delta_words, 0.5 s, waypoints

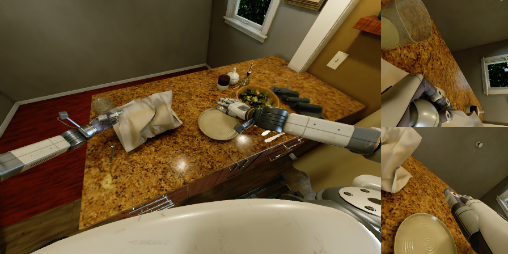R 178 463 391, -11 96 25, -41 -27 87, 28, tips 56 104 74, 26 140 101, 4 153 102, -18 145 98, -40 122 85. L -368 479 458, 88 -12 45, 34 -50 -80, 0, tips 13 -41 125, 20 -51 126, 5 -49 126, -12 -47 122, -28 -90 109. Base. Head -9 53. Camera 1597, 0 80 60, 100 0 0

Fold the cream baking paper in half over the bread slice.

R right 0t500500500i500502497m500499500r500500500l500500500 L right 47 away 28 cw 5t504481492i499512495m500506497r500500500l500500500 B500500542 E499500
